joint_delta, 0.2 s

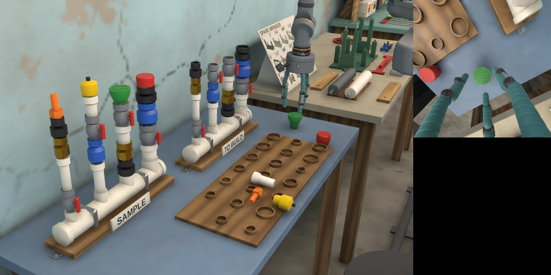R joints 37 -43 65 114 -5 1 90, 501 -61 853, 1 0 -100, 98 18 1, 69. Torso joints 913. Base. Camera -55 1526 1504, 46 -78 -43, -86 -51 0

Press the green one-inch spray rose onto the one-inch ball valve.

R549429504472442529565500 B500500500
